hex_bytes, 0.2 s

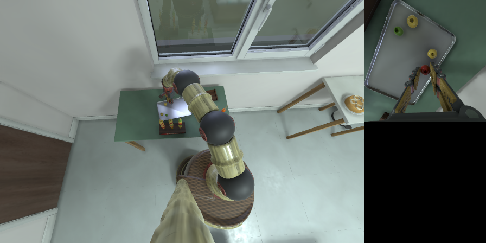R -104 1034 592, -1 100 1, -70 -2 71, 28. Base. Camera 1082, 0 93 36, 100 0 0

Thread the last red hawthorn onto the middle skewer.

7B376364A8057F37F1D01800800800
